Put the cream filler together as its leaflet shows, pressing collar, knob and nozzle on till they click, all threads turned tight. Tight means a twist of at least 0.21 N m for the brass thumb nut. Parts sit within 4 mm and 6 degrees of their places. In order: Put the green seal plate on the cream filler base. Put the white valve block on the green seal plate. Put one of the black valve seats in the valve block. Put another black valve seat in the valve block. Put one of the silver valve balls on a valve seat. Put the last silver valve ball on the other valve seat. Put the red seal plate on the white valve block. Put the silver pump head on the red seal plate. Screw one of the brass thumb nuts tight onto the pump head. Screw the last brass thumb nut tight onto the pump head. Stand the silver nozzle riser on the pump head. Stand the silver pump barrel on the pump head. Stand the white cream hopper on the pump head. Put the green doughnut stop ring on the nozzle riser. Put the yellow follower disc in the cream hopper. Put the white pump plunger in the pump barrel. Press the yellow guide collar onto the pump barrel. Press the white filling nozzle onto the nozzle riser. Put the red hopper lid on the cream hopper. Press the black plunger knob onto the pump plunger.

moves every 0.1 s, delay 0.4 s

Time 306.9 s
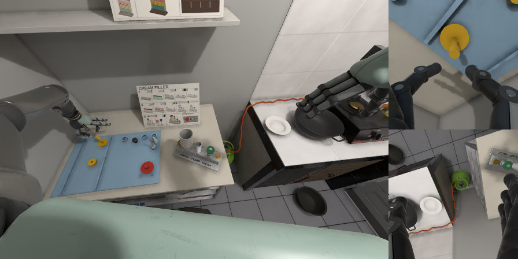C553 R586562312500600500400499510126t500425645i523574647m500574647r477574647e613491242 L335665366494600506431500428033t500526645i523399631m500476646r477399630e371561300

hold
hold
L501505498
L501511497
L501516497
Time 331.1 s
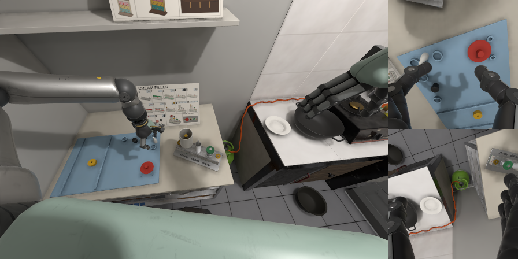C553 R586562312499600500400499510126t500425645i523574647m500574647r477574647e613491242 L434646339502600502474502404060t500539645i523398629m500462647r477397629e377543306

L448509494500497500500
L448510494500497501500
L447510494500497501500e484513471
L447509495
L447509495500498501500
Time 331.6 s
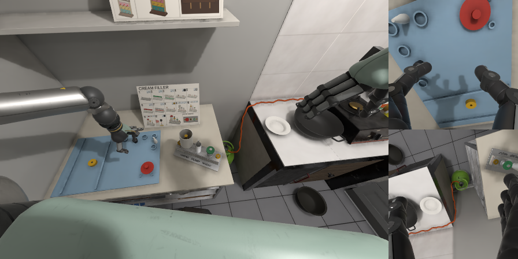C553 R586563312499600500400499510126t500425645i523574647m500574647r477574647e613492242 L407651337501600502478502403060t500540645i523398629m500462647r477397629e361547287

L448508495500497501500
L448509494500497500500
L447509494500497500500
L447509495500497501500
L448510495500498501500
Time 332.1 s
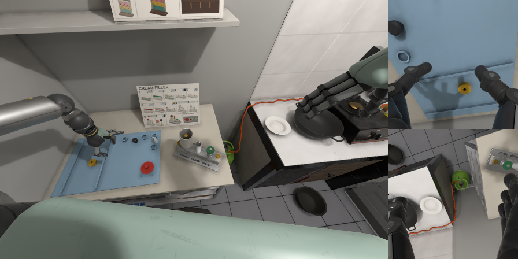C553 R587562313500600500400499510126t500425645i523574647m500574647r477574647e613491242 L375657334500600501483501401060t500540645i523398629m500462647r477397629e353553271

L453515495500498501500
L459522495500498501500
L472529497
L484533498500499501500
L495528499
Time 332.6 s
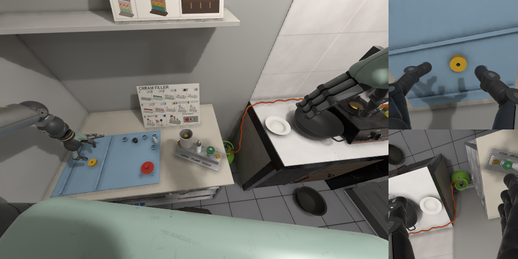C553 R587562313500600500400499510126t500425645i523574647m500574647r477574647e613491242 L346663331500600500488500401060t500540645i523398629m500462647r477397629e351555266

L500520498
L501510498
hold
hold
hold
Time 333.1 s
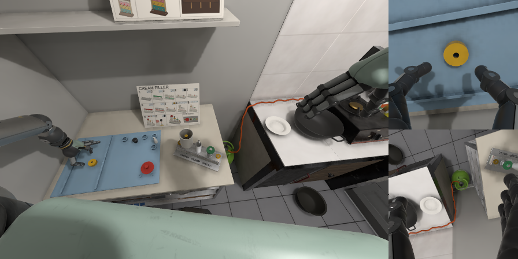C553 R587563313500600500400500510126t500425645i523574647m500574647r477574647e613491242 L335679330500600499490499401060t500540645i523398629m500462647r477397629e354559274

hold
hold
L502499500
L503498500
hold
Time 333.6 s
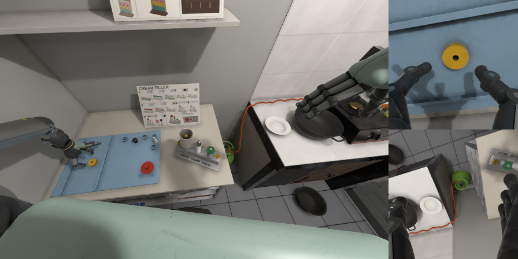C553 R587562313500600500400500510126t500425645i523574647m500574647r477574647e613491242 L335681330500600500490500401060t500540645i523398629m500462647r477397629e355561275

hold
hold
L500505497
L500512496500500499500
L500517496
L500518497t500498500m500502500
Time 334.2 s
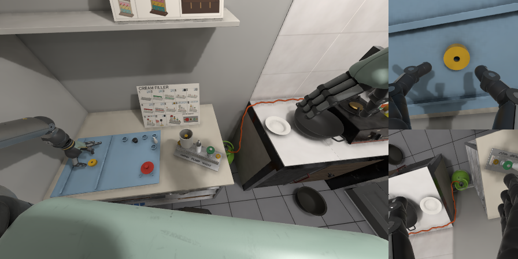C553 R587562313500600500400500510126t500425645i523574647m500574647r477574647e613491242 L336681330500600500490500401060t500540645i523398629m500462647r477397629e355560275

L500516498t500495500m500505500
L501512499t500491500m500509500
L501506499t500489500m500511500
Lt500498500m500502500
Lt500495499i500502501m500508498r500502502
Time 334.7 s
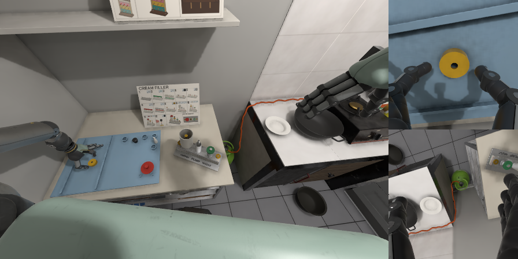C553 R587562313500600500400500510126t500425645i523574647m500574647r477574647e613491242 L335688329501600500490500401060t500539645i523398629m500462647r477397629e357564277

Lt500491498i500506505m500515496r500506505
Lt500486497i500506505m500520494
Li500506505r500506505
Lt500486496i500506505m500519494r500506505
Li500507505r500507505
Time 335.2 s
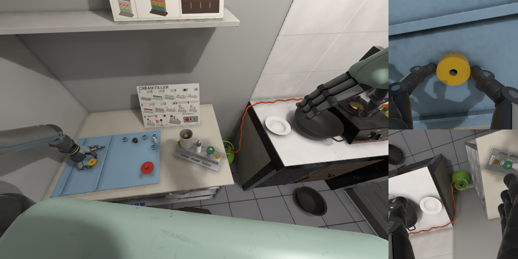C553 R587563313500600500400500510126t500425645i523574647m500574647r477574647e613491242 L335691329501600500490500401043t500532645i523399630m500471647r477397629e357566279

L501497499i500507504r500507505
L503490499i500507504r500507504
L508482499500501500500i500507504r500507504
L519479501500502500500i500507504r500506504
L532480502500503500500i500507504r500506503
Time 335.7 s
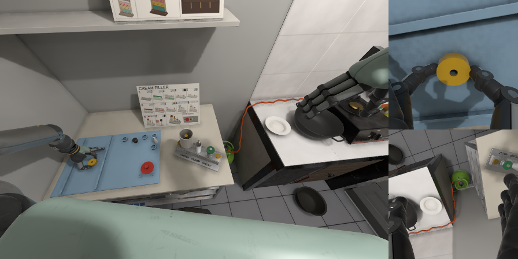C553 R587562313500600500400500510126t500425645i523574647m500574647r477574647e613491242 L335692329501600500490500401039t500530645i523406637m500473646r477406636e358566279

L543480503500504500500
L549480504500504500500
L552480505500504500500r500503501
L551481504500505500500
L551481503500505500500
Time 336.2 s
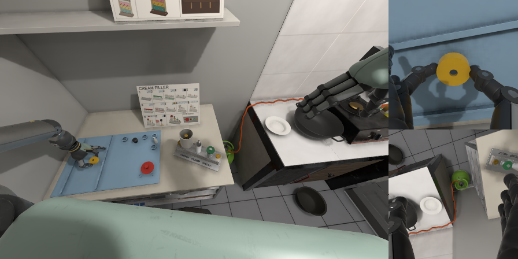C553 R587562313500600500400500510126t500425645i523574647m500574647r477574647e613491242 L343684330501600500487500401039t500530645i523418644m500473646r477417643e355561274

L551480504500504500500
L550480503499504500500e507494518
L552481503499505500500
L551480504500505500500
L551481504500505499500
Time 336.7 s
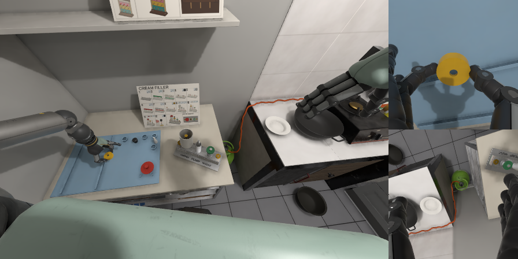C553 R587563313500600500400500510126t500425645i523574647m500574647r477574647e613491242 L371673333500600501478501402039t500530645i523421645m500473646r477422645e354558273

L551481504500505499500
L550481503500504500500e519494531
L551480504500504500500e522492534
L551481504499505500500e525493534
L550481503499505500500e527495532
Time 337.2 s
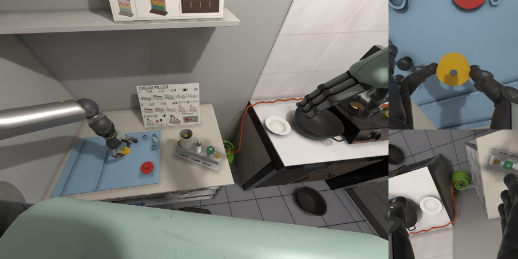C553 R586562313500600500400500510126t500425645i523574647m500574647r477574647e613491242 L398663335500600500470500405039t500530645i523421645m500473646r477422645e359556283

L551480504500505500500e530492532
L551481503500505500500e534486532
L550481503500505500500e538480531
L551480504500505499500e540477528
L550481504500504499500e541478524
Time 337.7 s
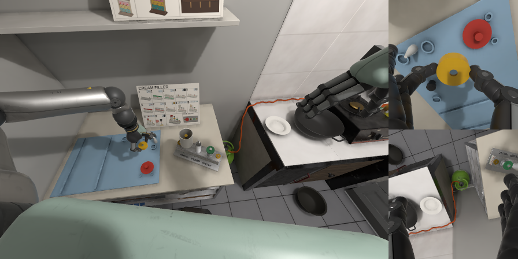C553 R586562313500600500400500510126t500425645i523574647m500574647r477574647e613491242 L426652338500600500462500408039t500530645i523421645m500473646r477422645e370552300

L549481503500504500500e544483522
L550480504500505500500e548482520
L549481504500505500500e547477515
L549482504500504500500e547483512
L550481504501504499500e547491510
